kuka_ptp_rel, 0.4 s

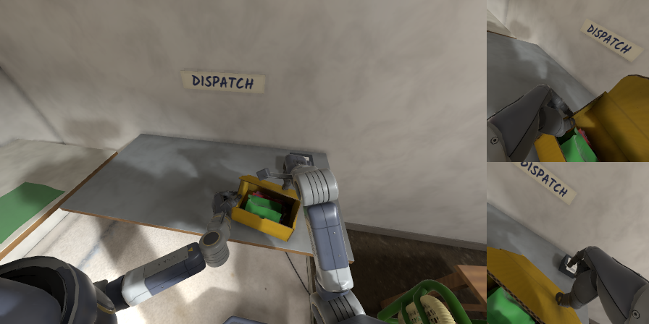R joints -14 31 -12 111 -12 -88 23, 534 -52 256, 31 9 -95, 95 0 31, 38, tips 14 10 124, 15 84 125, 7 43 74, -10 41 66, -22 40 59. L joints 70 31 -120 110 -42 -64 153, 511 110 152, 77 -50 -39, -54 -84 0, 0, tips 14 -36 124, 17 -51 125, 7 -45 62, -10 -43 56, -22 -42 51. Torso joints 619. Base. Head 10 42. Camera 115 15 687, 73 13 -67, 17 -98 0

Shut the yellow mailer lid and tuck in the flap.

R: PTP_REL {A1 0.27, A2 0.83, A3 0.67, A4 -3.46, A5 1.59, A6 -0.03, A7 -0.32}
R: GRIP(50.2)
L: PTP_REL {A1 -0.13, A2 -0.06, A3 0.21, A4 -0.11, A5 0.09, A6 0.07, A7 -0.09}
